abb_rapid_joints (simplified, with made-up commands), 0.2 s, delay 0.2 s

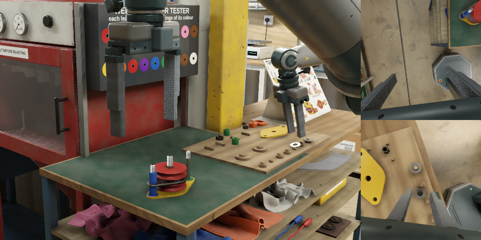R joints 89 68 -97 120 -97 98 -7, 458 -439 65, -14 -23 -96, -86 51 0, 46. L joints -10 116 23 125 118 -84 42, 408 417 283, 0 0 -100, 0 -100 0, 128. Torso joints 733. Base. Camera -68 985 474, 56 -79 -25, -81 -58 2
T_ROB_R: MoveAbsJ [88.5,67.8,-97.1,120.2,-96.8,98.5,-6.7], v10, fine, tool0;
T_ROB_R: g_MoveTo 46.1;
T_ROB_L: MoveAbsJ [-9.9,116.0,23.1,125.3,117.6,-84.5,41.6], v10, fine, tool0;
T_ROB_L: g_MoveTo 128.0;
Set_torso [733.0];
Set_base [0.0,0.0,0.0];

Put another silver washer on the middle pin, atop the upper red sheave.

T_ROB_R: MoveAbsJ [84.6,67.7,-98.1,119.4,-100.3,94.2,-7.3], v100, fine, tool0;
Set_base [0.0,-0.2,0.0];
